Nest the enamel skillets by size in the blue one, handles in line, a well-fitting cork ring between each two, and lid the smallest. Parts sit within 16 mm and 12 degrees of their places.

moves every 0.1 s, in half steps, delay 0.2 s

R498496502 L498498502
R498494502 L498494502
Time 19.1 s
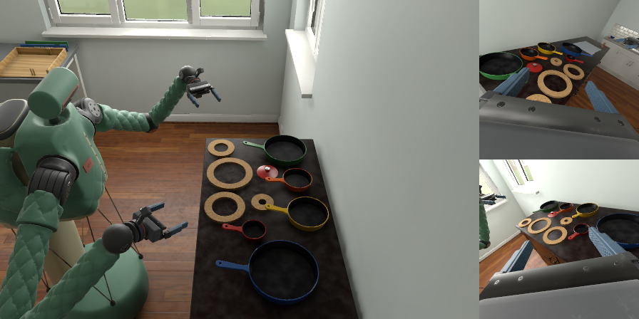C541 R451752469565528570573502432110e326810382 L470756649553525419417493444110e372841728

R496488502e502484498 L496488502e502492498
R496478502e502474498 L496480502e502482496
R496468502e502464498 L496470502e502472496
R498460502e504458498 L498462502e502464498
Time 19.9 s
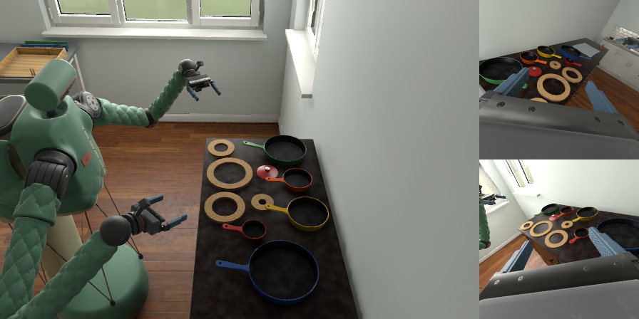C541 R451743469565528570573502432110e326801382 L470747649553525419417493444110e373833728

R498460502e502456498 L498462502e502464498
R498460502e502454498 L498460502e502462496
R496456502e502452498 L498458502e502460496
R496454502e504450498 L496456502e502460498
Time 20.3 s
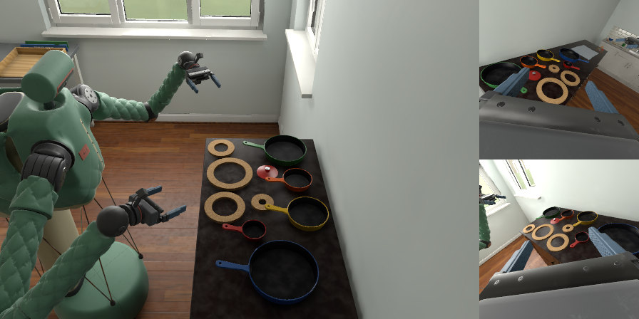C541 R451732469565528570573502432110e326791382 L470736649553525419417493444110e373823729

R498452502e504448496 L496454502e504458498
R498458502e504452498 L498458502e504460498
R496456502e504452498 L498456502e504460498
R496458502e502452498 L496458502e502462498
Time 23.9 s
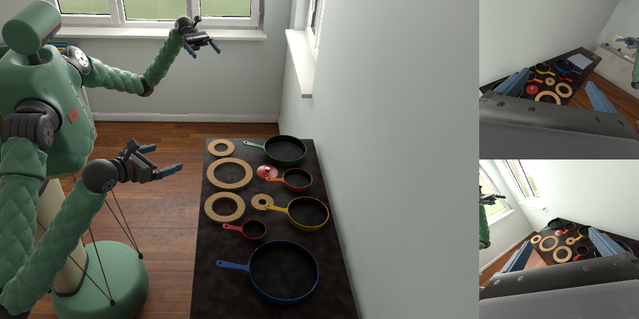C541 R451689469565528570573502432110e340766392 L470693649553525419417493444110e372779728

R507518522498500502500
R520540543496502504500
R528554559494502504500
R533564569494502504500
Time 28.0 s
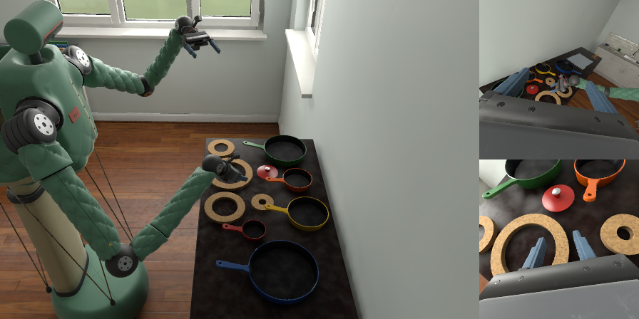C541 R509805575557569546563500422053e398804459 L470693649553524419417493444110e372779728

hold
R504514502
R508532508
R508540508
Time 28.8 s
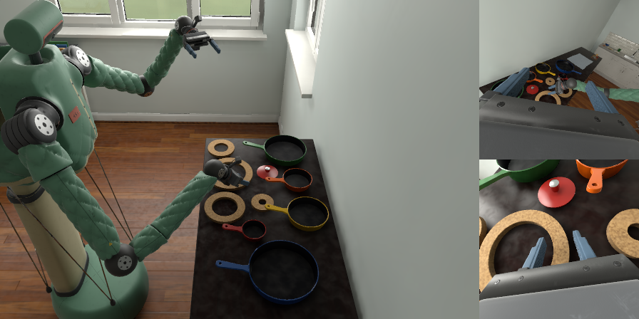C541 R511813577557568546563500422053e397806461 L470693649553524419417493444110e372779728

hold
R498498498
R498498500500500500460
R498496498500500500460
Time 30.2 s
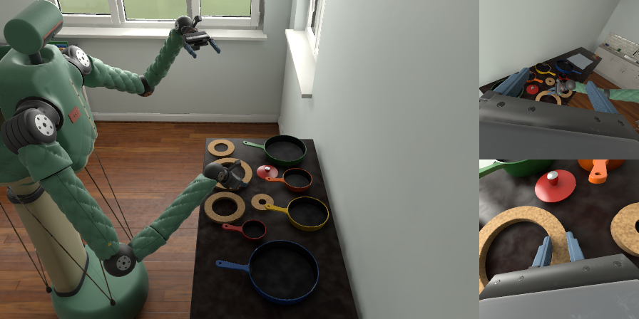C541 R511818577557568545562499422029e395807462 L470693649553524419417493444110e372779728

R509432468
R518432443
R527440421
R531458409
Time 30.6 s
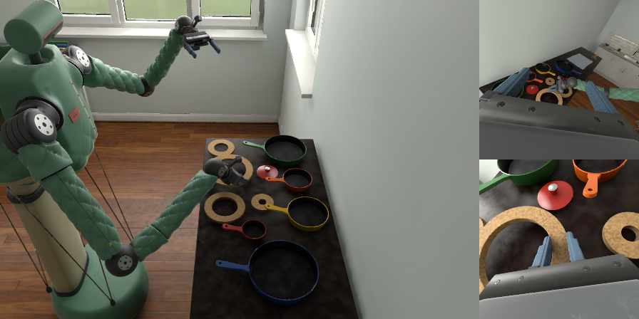C541 R512809574557568545562499422029e398804459 L470693649553524419417493444110e372779728

R534470401500502500500
R534480401
R534484401
R534488399
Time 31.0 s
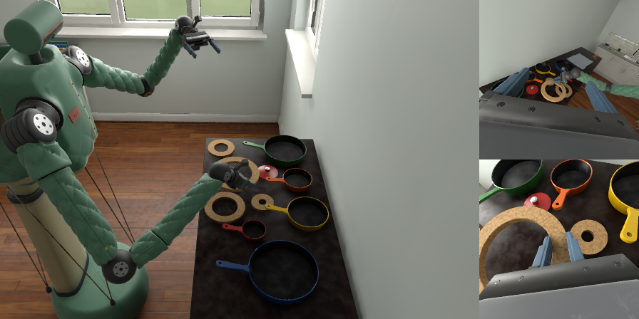C541 R519799555557568545562499422029e399797447 L470693649553525419417493444110e372779728

R534490401500502500500
R536490397
R534490399500502500500
R534492397500502498500
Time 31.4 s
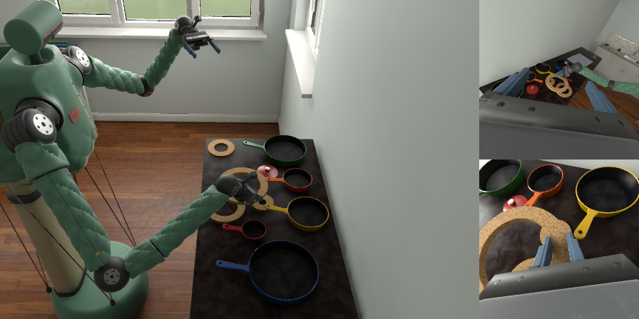C541 R527797534558569544562499421029e397789435 L470693649553524419417493444110e372779728

R534492397
R534490399500502500500
R534492399
R536492399500502500500
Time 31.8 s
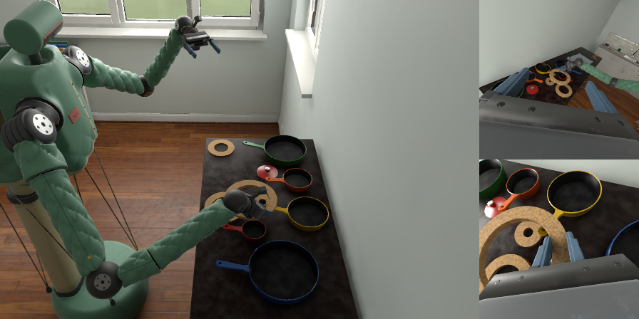C541 R535795512559568544561499421029e395783425 L470693649553525419417493444110e372779728

R536490401
R534490401500502500500
R534490399
R534490401500502498500
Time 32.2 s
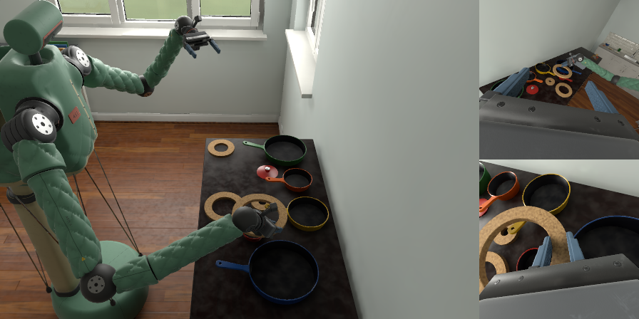C541 R542794492559568543560499420029e394776419 L470693649553525419417493444110e372779728

R534490399e520486503
R532496403498502500500e524490509
R534502403
R535508405500504500500
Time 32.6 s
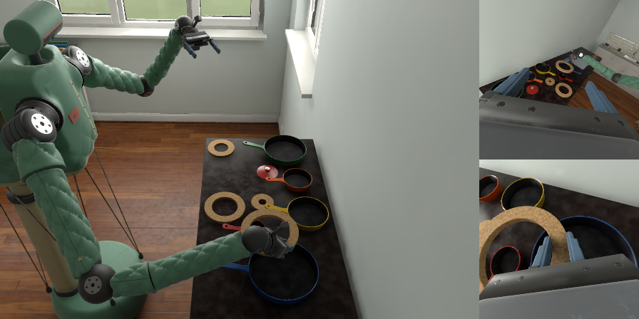C541 R551793467560568543559499420029e395771416 L470693649553525419417493444110e372779728

R529522415
R522536431
R514538457
R503534484
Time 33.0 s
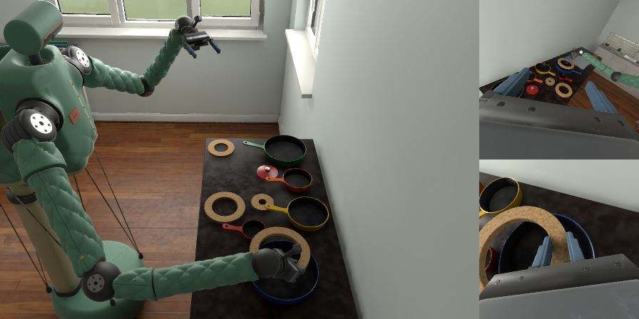C541 R558795448560568542558499419029e399768416 L470693649553525419417493444110e372779728

R498518498
hold
hold
hold
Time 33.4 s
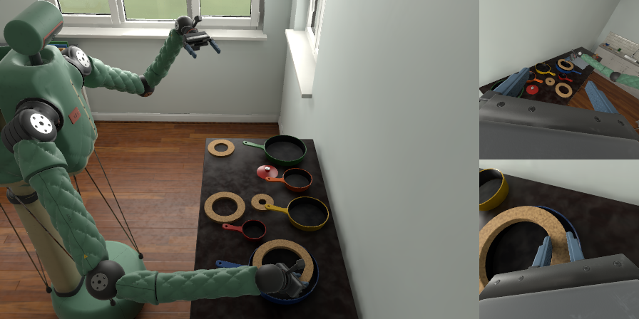C541 R561804440560568541558498418029e400770418 L470693649553525419417493444110e372779728

hold
hold
R498496502
R496496504
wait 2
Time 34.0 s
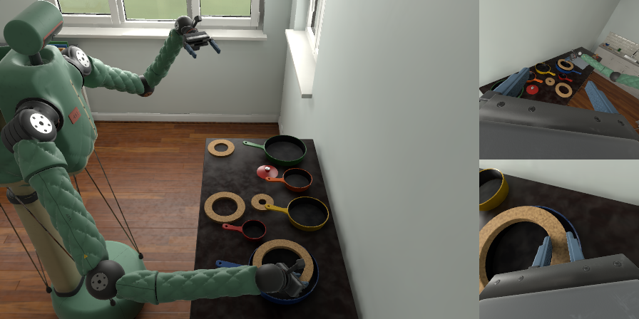C541 R561804441560568541558498418029e401770418 L470693649553525419417493444110e372779728

hold
R500516500
R500536500502500500500
R498544500
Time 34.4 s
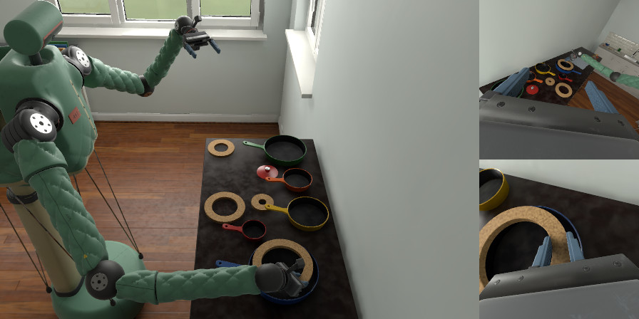C541 R561804441560568541558498418029e400770418 L470693649553525419417493444110e372779728

R498538500
R498530502
R496522500
R496510500
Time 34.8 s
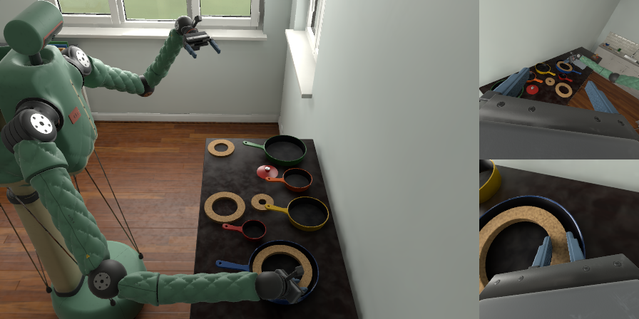C541 R561814441560568542558499418029e401773421 L470693649553525419417493444110e372779728

hold
hold
hold
R498496502500500498510
R498496502500500498507
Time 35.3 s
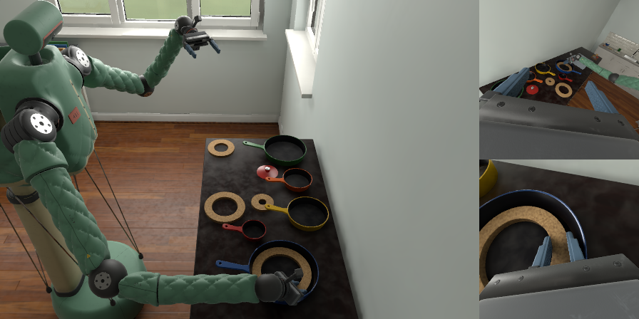C541 R561817441560568542558499418029e401774422 L469693649553525419417493444110e372779728

hold
hold
R498484498 L506506502500498500500
R498460500 L518520503500494502500
R496440508500502500500e514488501 L532534505500490504500
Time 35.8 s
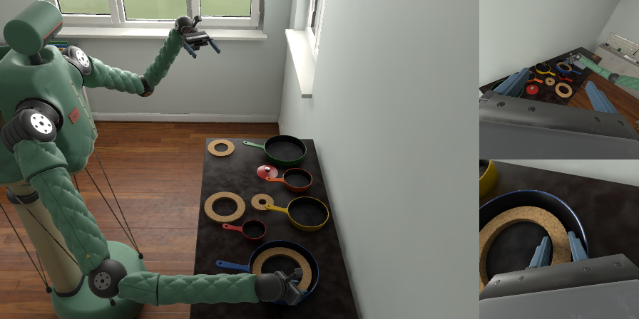C541 R561816441561568541558498418036e401774422 L469693649553525419417493444110e372779728

R495434524502504500500e512492504 L542548508500486506500
R496446554504508500500 L550556510500484508500
R497466584504512500500 L554558510500484508500
R496482602504514500500 L554560510500484508500
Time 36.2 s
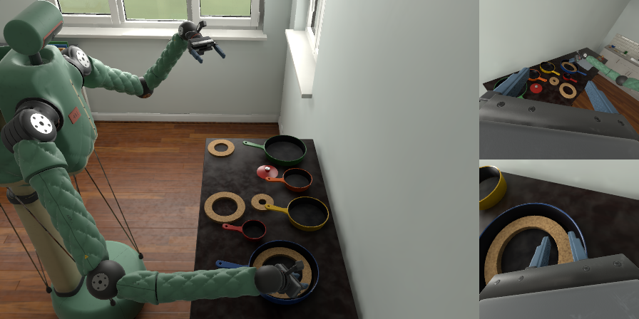C541 R561808442561568541557499418036e400771420 L476699649557526422421492440110e370781727

R496490606506516500500 L554560510498484508500
R496494606506516498500e516534543 L554560510498482508500e511522474
R496492606506516498500e518536549 L552560508500482508500e515520473
R494492608506516500500e522536555 L554558508502482508500e515518475
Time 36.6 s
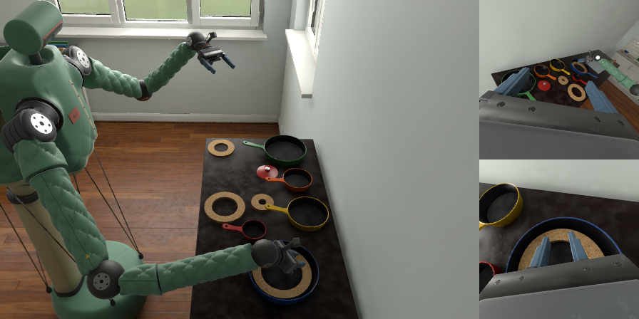C541 R561802463565566537547502412036e400774422 L490714651565530430430486430110e370785725

R494492604504518500500 L554558508500484508500
R494494604504518498500 L552558508500484508500
R496494606506516498500 L552560508500482508500
R496494606506516500500 L554558508500482508500
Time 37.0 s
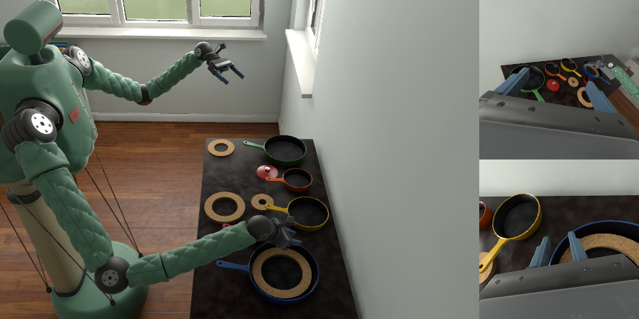C541 R560801486570565530536505407036e402782431 L502728653571534438441482422110e371789720

R496492606506516500500 L554560508500482508500
R494492602506516500494 L552558508500482508460
R494492604506518498500 L552558506500482508460
R494492602506518498500 L552556508500482508460e533518459
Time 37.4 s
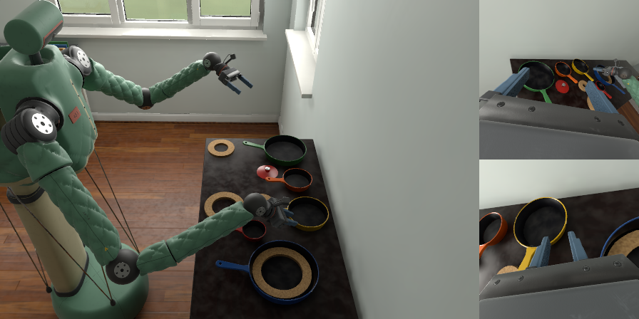C541 R560800510574563524524509403036e406790445 L515742655576539448453479415110e374792715

R494494604506516500500 L552558508500482508460e532518457
R496492600504516500500e540492559 L550556504500484508465e533514459
R495492592504514498500e570430489 L544548504502486508500e533510463
R497494578504514498500e590384451 L540544505502486506500e531508465
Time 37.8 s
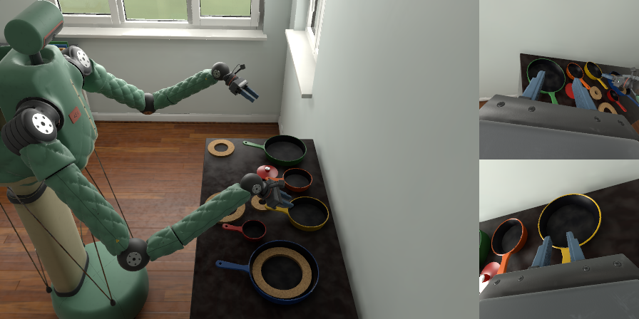C541 R559799533577562517511513402030e410797464 L527755657579544458466476409044e378796708

R495496572506512500500e597370462 L540544503500486506500
R495496572506512502500e592380495 L540544503500486506500
R493496576504512502500e585394525 L540544507500486506500
R493494588504514502500e582404551 L544550506500484506500
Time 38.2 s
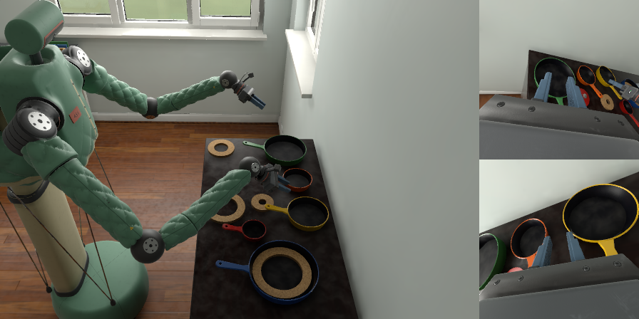C541 R559798553579560510501516401030e426778458 L537767658581549467477475406030e383798701

R494492598506516500500e575420575 L550556508500484508500
R494492602506516500500e563442594 L552560506500484508500
R494494602506516502500e552458606 L550556506500484508500
R492494602506516502500e542472615 L546558504500484508500
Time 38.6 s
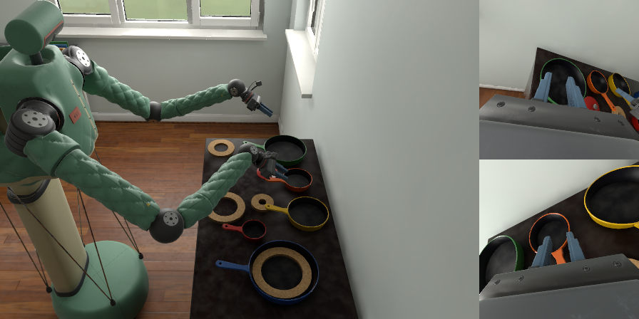C541 R558798572580559503490520403030e443757465 L548779660581553476489473404030e388800694

R492496600504516500500e530482617 L542558504502484506500
R492504598504514500500e524488621 L536560503502488504500
R493516584504512500500e520480611 L526554501500492504500
R494528556504508500500e515478586 L514546499500494502500
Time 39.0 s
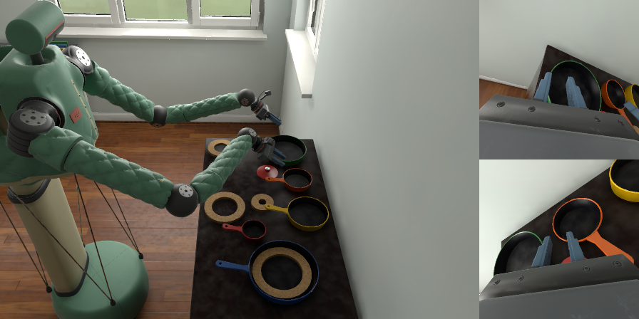C541 R558798595580560496477524405030e452749487 L559793661580558485502473404030e395800685

R495530526502506500500e508484556 L504528498
R496514504e503496532 L498510496
hold
R496496498
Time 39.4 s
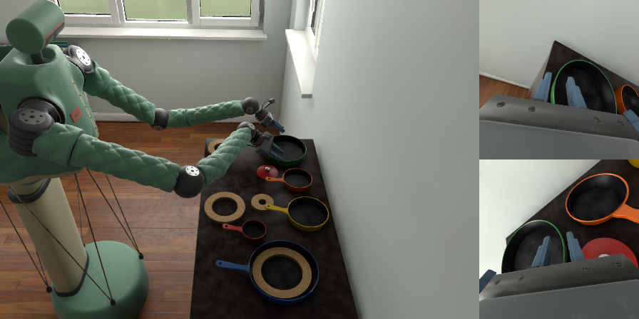C541 R557804609580559491471526408030e456744502 L564804662580559489506474404030e397801681

L498496498
R498498500
hold
R498498496 L496494498
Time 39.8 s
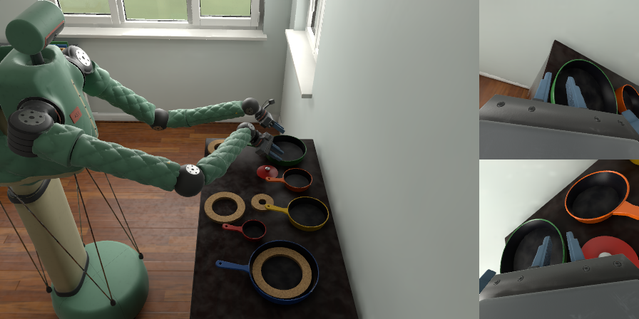C541 R557804609580560491470526408030e456744503 L564804662580559489506474404030e397801681

R498498496
hold
hold
R508510496e501494522 L508510496
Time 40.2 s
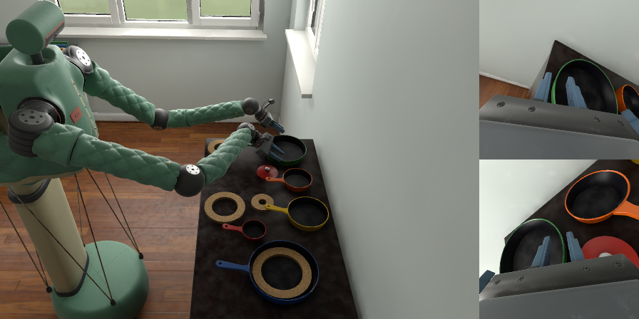C541 R557804609580560491471526408030e456744503 L563804662580559489506474404030e396801681

R516524493500498500489e507482530 L518524495500500502489
R516530495e507480536 L514532493
R508532502e506482542 L506534492
R502528506e504486544 L500530490
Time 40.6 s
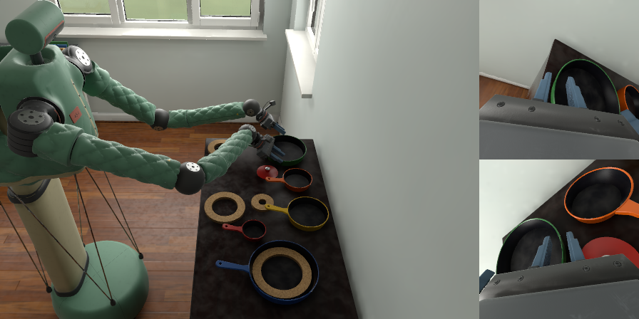C541 R559807608580560492471526408030e457742504 L566807661579560489506474404030e398801679

R498522506e501488540 L498524490
R496512500e501496534 L498512492
hold
hold
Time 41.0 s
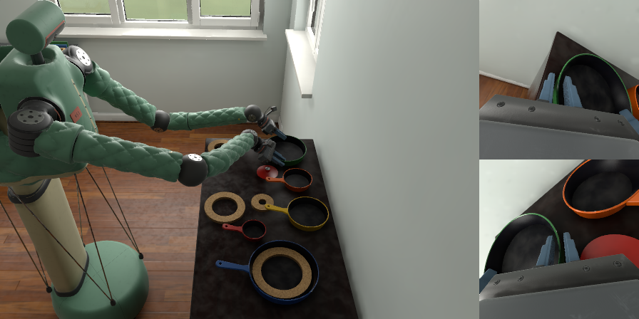C541 R561815610580560492472526408019e458736509 L567814660579560489507474404019e398802677

R498498498502500500481 L498496498500498500481
hold
R498498498500500500500
hold
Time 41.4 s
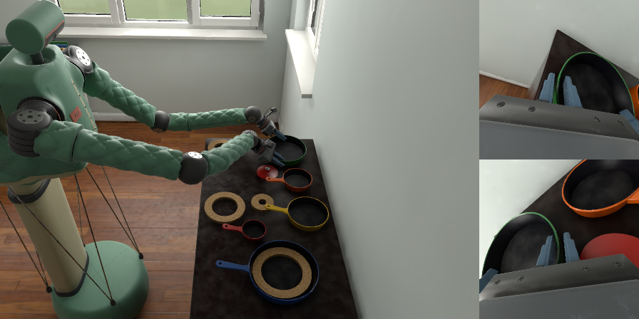C541 R561815610580560492471526408013e459736510 L567815660579560489507474404015e398802677

hold
L498496498498498500500
hold
hold
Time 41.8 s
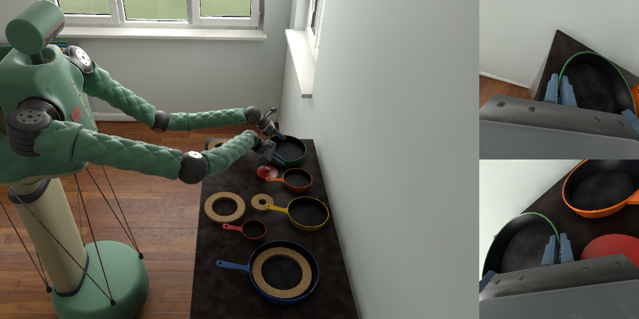C541 R561815610580560491471525408007e459735510 L567815660579560489506475403007e398802677

R496474496e507476516 L498472496
R494448490e512452504 L498446490
R493424468e511448472 L497422468
R488422440 L490416440
R487434414 L489428414
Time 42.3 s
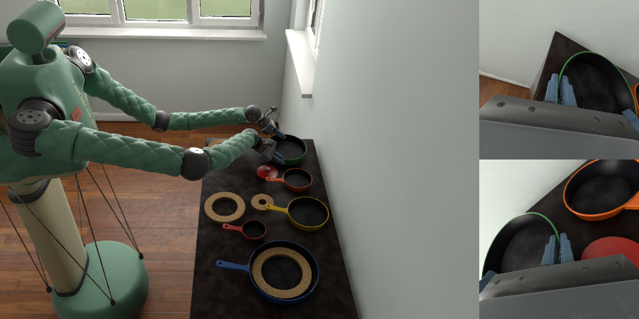C541 R561811609580560491471525407007e460729509 L567811659579560489506475403007e398802678

R488452400 L490444402
R490470398e491486422 L492462398
R490478398e489486422 L492468398e526498445
R486482398e483494423 L490474398e532478491
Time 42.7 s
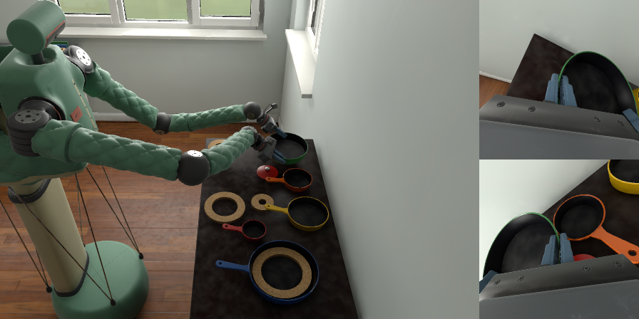C541 R559798592580560492472525408007e461720490 L564799642579561489506475403006e401802671

R484486397e479498421 L488478396e543454534
R486486396e477498423 L488480396e554436548
R486488398e475498427 L488482396e561428538
R486488394e471498427 L488482392e567420526
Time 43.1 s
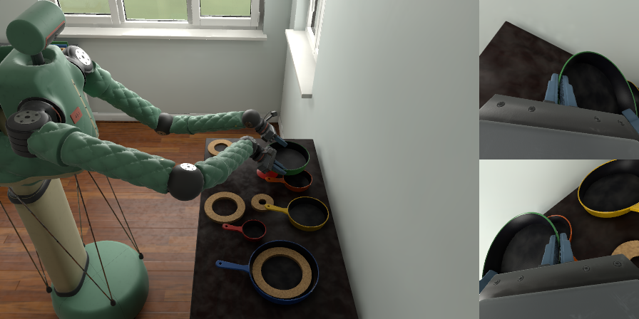C541 R557796569580560492472525407007e457715469 L562796619579560489506475403007e406799671

R486490394e469500431 L488482394e570422507
R486490394e467498431 L488482394e572424491
R486490396e466498435 L488484396496496500500e569428475
R488488396e464498437 L488482398e567432462
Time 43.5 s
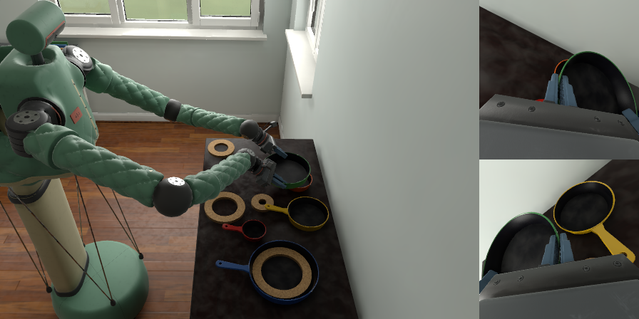C541 R555794546580560492472525407007e449712450 L560794596579560490506475403007e418783679

R488488396e462498439 L488482398e562440450
R486488394e462498441 L488482396e560448436
R486488396e456510442 L488482396e553454428
R486488396e454516444 L488482396e549460420
